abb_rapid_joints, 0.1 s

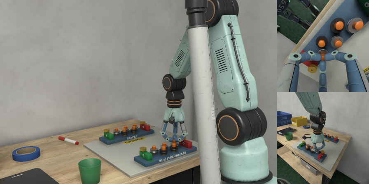R joints 3 3 135 1 34 -16, 307 -18 61, 0 0 -100, 98 20 0, 10, tips 0 -13 132, 12 7 133, -11 6 132. Torso joints 271. Base. Camera -599 803 509, 80 -57 -19, -58 -81 -2
MoveAbsJ [3.3,2.9,134.6,1.0,34.5,-15.8], vmax, fine, tool0;
g_MoveTo 10.0;
Set_thumb [0.0,-12.7,132.5];
Set_index [11.6,6.5,132.7];
Set_middle [-11.3,6.5,132.4];
Set_torso [271.1];
Set_base [0.0,0.0,0.0];

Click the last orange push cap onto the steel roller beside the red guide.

MoveAbsJ [3.2,3.6,134.8,1.0,33.6,-15.8], vmax, fine, tool0;
g_MoveTo 0.0;
Set_thumb [0.0,-9.2,130.4];
Set_index [6.5,2.7,128.7];
Set_middle [-7.3,4.1,129.2];
Set_base [0.0,0.1,0.0];
